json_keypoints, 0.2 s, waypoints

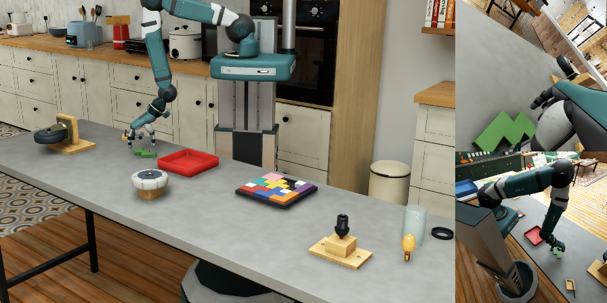R 182 -381 893, -4 -1 -100, 33 -94 0, 48, tips 15 4 124, 15 91 126, 6 43 74. Base. Camera 2084 397 1561, -92 -20 -33, -21 98 -1
{"arm": {"points": [187.2, -379.0, 1012.9, 170.6, -348.4, 893.1, 193.4, -412.8, 892.9], "thumb": [15.4, 3.6, 124.4], "index": [15.2, 90.5, 125.6], "middle": [6.2, 43.2, 74.1]}, "base": [0.0, 0.0, 0.000]}

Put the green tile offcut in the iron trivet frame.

{"arm": {"points": [186.9, -378.0, 1005.3, 170.4, -347.4, 885.5, 193.3, -411.9, 885.4], "thumb": [15.5, 3.3, 124.4], "index": [15.2, 91.0, 125.6], "middle": [6.2, 43.6, 73.6]}}
